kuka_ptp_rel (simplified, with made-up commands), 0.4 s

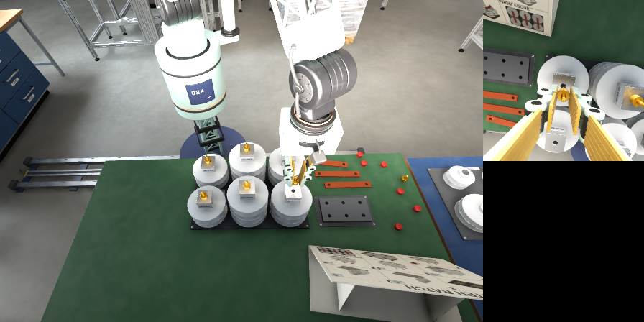R joints -12 40 104 0 36 32, 778 156 242, 0 0 -100, -34 -94 0, 20. Torso joints 203. Base. Camera 1078 -78 852, -56 14 -82, 32 94 -6

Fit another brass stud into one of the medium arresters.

PTP_REL {A1 -0.03, A2 2.30, A3 0.72, A4 -0.02, A5 -3.08, A6 0.05}
GRIP(0.0)
